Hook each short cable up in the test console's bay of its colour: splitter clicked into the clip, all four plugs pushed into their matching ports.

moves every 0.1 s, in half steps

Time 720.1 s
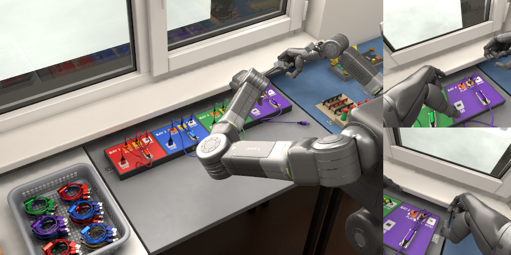C541 R584759624460591489448487584010t518530606i517564608m506543574r490540566l479539559e672748561 L551758595528591532550514415064t515506624i515398625m506457574r490460566l479462559e518728486

R497492512497478490500 L507498505492492505500t500490499i500512500
R497492514495474488500 L507498507491490507500t500490494i500513491
R497490514495472488500 L507500507489488507500t500488486i500513485
R497492512495472488500 L509500507489488507500t501489484i501511484
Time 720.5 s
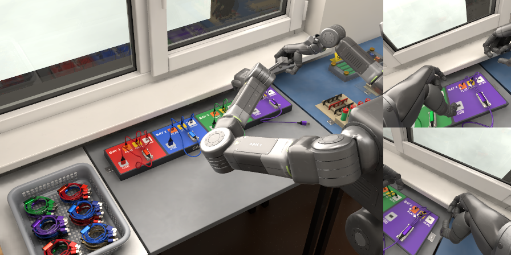C541 R583758627469593480433494574010t518530606i517564608m506543574r490540566l479539559e668740567 L552759596522594527556511418040t515491619i515417617m506457574r490460566l479462559e521727491

R497492512497472488500 L509500507489488507500t501491487i502510490
R495490513497472488500 L509498509489488509500t501489494i502511497
R495490513495472488500 L509498509487486509500t501490498i501510500
R495492513495474488500 L509500509489486507500t501490500i500505500
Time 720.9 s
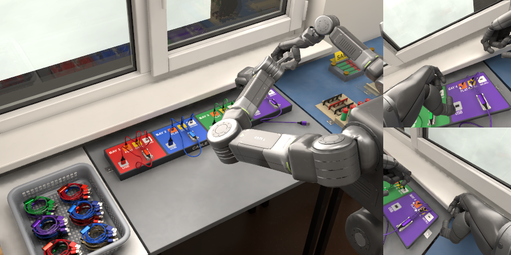C541 R583758629481594472421502561010t518530606i517564608m506543574r490540566l479539559e661730573 L553759598516596522561508421023t516480607i517428608m506457574r490460566l479462559e526725498

R497492512497474488500 L509500509489486507500t500496500i500501499
R497492510497474488500 L507502507489488507500t500501499i501504498m501500499r500500499l500499499
R497492508497476490500 L507500509489488507500t499506500i500502500m501500500l500499500
R497492506497480490500 L507502509487488507500t501500500i500503501
